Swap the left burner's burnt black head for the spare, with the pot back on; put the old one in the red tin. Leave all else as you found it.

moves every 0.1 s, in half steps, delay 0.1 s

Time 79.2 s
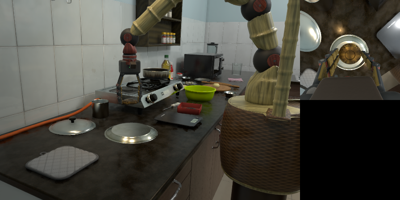C514 R478570530500600499595500531078e561437522

R489480617
R489482617
R488484619502500501500
R489488620
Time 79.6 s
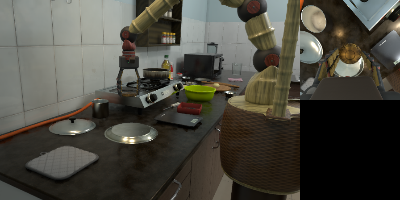C514 R475567553501600499595500531078e559440532

R489490620
R488492619
R488494619
R488494619
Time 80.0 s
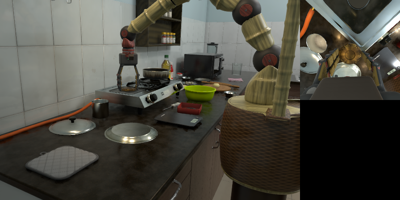C514 R473566577501600499595500531078e556445544

R491496618
R491496618
R492496614
R490496607
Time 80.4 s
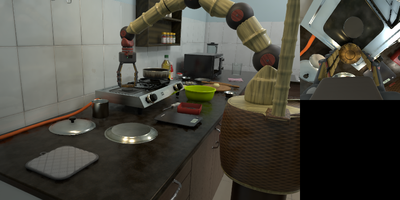C514 R469565604501600499595500531078e553454556

R494496584
R497498558
R499496528
hold
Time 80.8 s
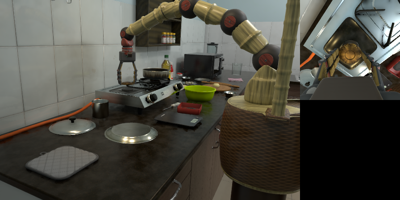C514 R467566621501600499595500531078e550463565

hold
hold
hold
R501496498
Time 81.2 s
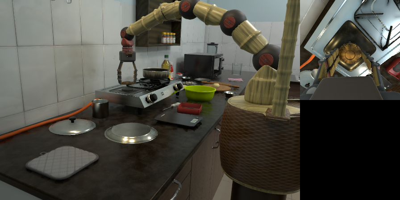C514 R467565623500600500595500531078e550463566

hold
hold
R503494497
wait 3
R501508498
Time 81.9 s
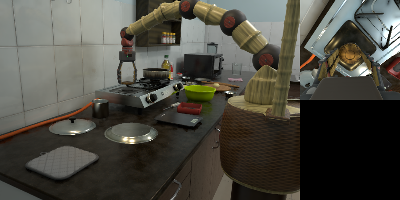C514 R467565623500600500595500531078e550463566

R503520500
R503528500
R503526500
R503524500
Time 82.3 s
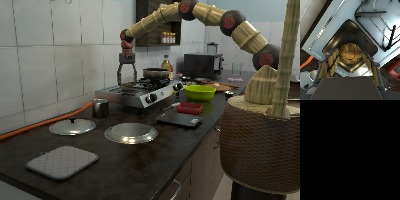C514 R467569623500600500595500531078e549465566

R503520500
R503510500
hold
hold
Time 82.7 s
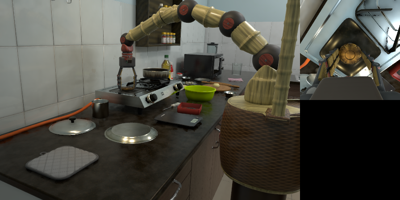C514 R467574623500600500595500530078e549467567

hold
hold
R503498497500500500514
R503500497
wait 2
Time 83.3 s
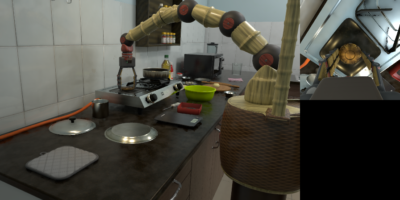C514 R467574623501600500595500531078e548467567

hold
R503494500
R503474500
R504452501
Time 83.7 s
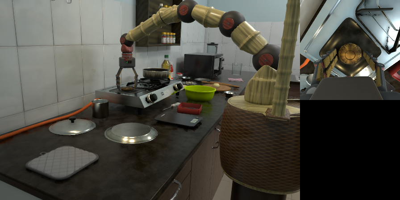C514 R467574623501600500595500531092e548467567

R513430509
R530426520
R554448538
R575476554
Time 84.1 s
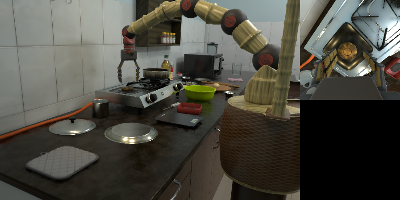C514 R470562626500600500595500531092e552462566

R587498564500502500500
R585498567
R581496562
R575496554
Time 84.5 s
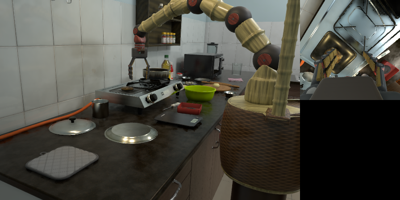C514 R487561639500600500595500530092e560456571

R558496540
R540496527
R521496513
hold
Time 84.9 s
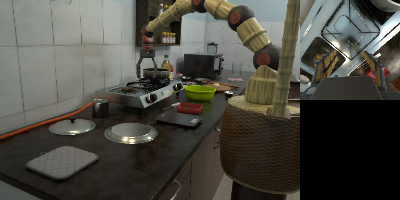C514 R497561647500600500595500530092e566454575

hold
hold
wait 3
R501496496
hold
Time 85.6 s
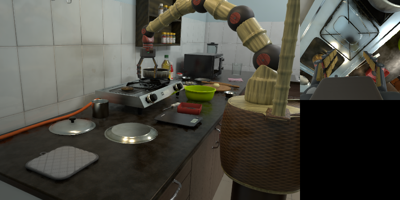C514 R498561647500600500595500530092e567454576

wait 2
R503510497500500500460
R503526497500500500460
R503544497500500500460
R500546497
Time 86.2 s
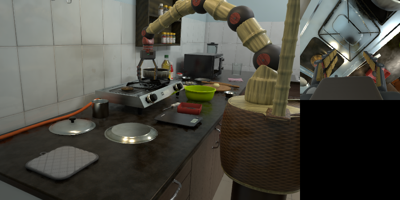C514 R498564647500600500595500530092e566455576

R500540497
R501528496
R503512497500500500460
R503502497500500500460
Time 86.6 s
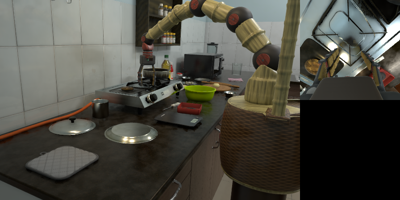C514 R497572647500600500595500530078e565459578

R501496498500500500460
R501496496500500500461
hold
hold
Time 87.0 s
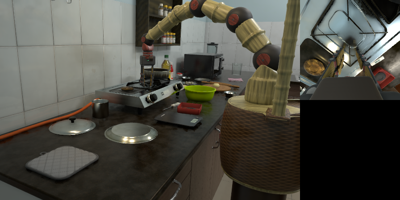C514 R498573647500600499595500530038e564460578

hold
hold
hold
R501496498502500501478
hold
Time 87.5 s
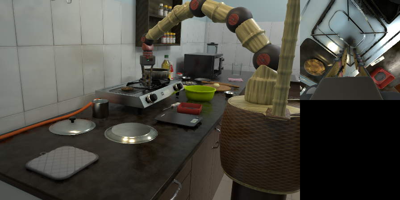C514 R497573647500600500595500530022e564460578

hold
hold
hold
hold
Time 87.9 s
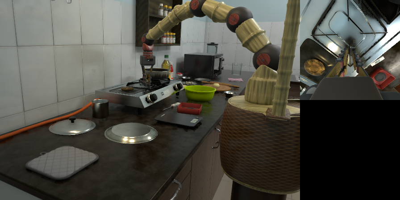C514 R498573647500600500595500530010e565459578

hold
hold
hold
hold
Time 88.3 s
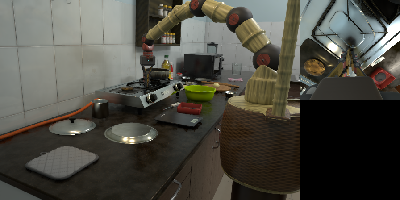C514 R498573647500600500596500530003e565459578

R501492496
R500474494
R495456488500500500500
R480448465
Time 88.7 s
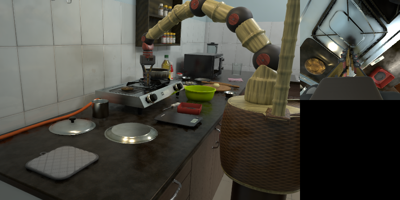C514 R497571647500600500595500530002e565459578

R464458435
R448474413
R442488405
R443496404
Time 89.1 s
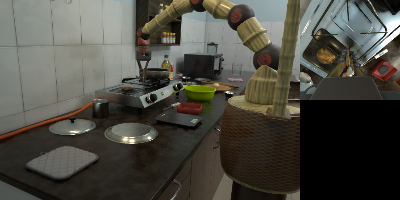C514 R489564634500600500596500530002e563454571

R445496405
R446496406
R448496410
R458514429500502503500
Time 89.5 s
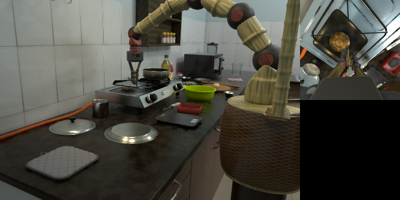C514 R478565615500600500596500530002e558452562

R471530451
R488540477
R498532493
R504516501
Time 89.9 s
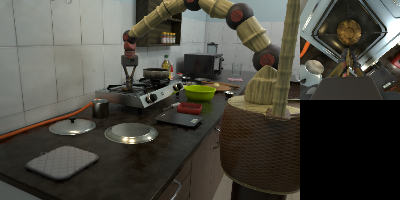C514 R472571606500600500596500529002e554454557

hold
hold
hold
hold
